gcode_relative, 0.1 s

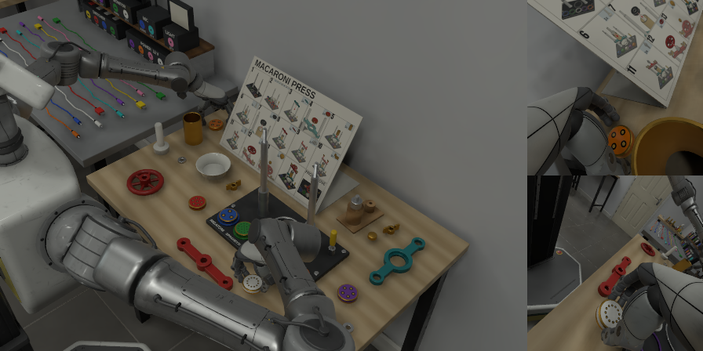R 402 -260 817, 0 0 -100, -14 99 0, 41, tips 14 20 134, 26 77 136, 6 76 135, -12 47 60. L 768 318 781, 0 0 -100, -82 57 0, 64, tips 12 -10 134, 26 -90 135, 7 -90 135, -11 -43 71. Base. Camera -134 -847 1869, 52 53 -67, 73 -68 2

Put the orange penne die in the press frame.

T1 G91 G1 X11.4 Y7.8 Z7.7 A-0.1 B0.0 C-3.9 S25.9
T2 G91 G1 X0.2 Y0.1 Z-2.2 A0.0 B0.0 C0.0 S56.0
T2 M100 (thumb) 0.3 -2.1 0.0
T2 M100 (index) 0.0 1.7 0.0
T2 M100 (middle) 0.0 1.7 0.0
